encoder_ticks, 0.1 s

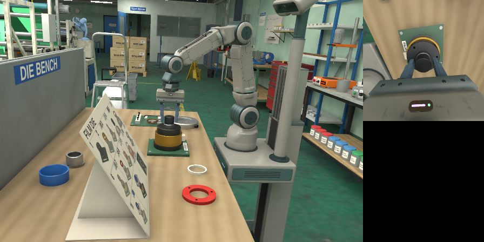R joints -14 7 12 112 -2 61 -61, 430 167 132, 0 0 -100, 100 -6 0, 47. Torso joints 427. Base. Camera 499 1352 471, -10 -96 -28, -99 8 6
1893,2123,2180,3326,2028,2744,1356,47,427,0,0,2048

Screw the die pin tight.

1918,2122,2206,3329,2025,2742,1017,47,428,0,0,2048
